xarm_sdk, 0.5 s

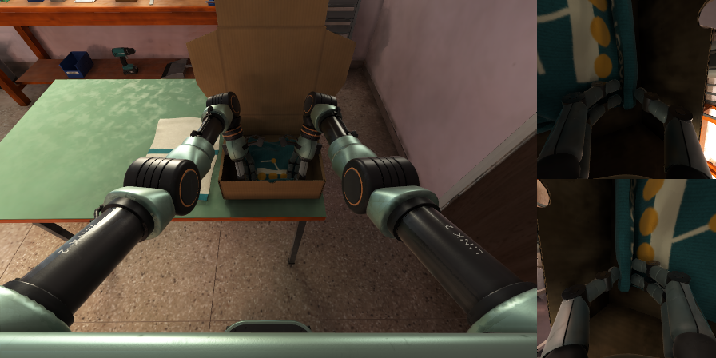R 565 -80 33, -42 25 -87, 91 12 -40, 14, tips 0 -17 145, 12 15 146, -12 13 145. L 561 62 35, -42 -25 -87, -91 11 41, 19, tips 0 20 146, 12 -17 147, -12 -15 146. Base. Head 0 54. Camera 127 0 653, 58 0 -81, 0 -100 0
right.set_servo_cartesian([565.2, -80.5, 33.0, -155.2, -16.0, 90.3])
right.set_gripper_position(95)
right.move_thumb(0.0, -17.0, 145.3)
right.move_index(11.5, 15.3, 146.0)
right.move_middle(-11.5, 12.8, 145.3)
left.set_servo_cartesian([561.5, 62.1, 35.0, 154.8, -16.0, -89.5])
left.set_gripper_position(126)
left.move_thumb(0.0, 20.0, 146.1)
left.move_index(11.5, -17.1, 146.7)
left.move_middle(-11.5, -14.6, 145.8)
base.move(0.0, 0.0, 0.0)
head.move(0.1, 54.4)

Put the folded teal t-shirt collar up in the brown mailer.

right.set_servo_cartesian([566.6, -80.2, 32.7, -155.2, -16.0, 90.3])
right.set_gripper_position(182)
right.move_thumb(0.0, -20.7, 145.9)
right.move_index(11.5, 20.2, 146.7)
right.move_middle(-11.5, 27.0, 147.7)
left.set_servo_cartesian([562.0, 61.9, 34.5, 154.8, -16.1, -89.5])
left.set_gripper_position(180)
left.move_thumb(0.0, 20.7, 145.9)
left.move_index(11.5, -18.7, 146.7)
left.move_middle(-11.5, -27.4, 148.1)
base.move(0.0, 0.1, 0.0)
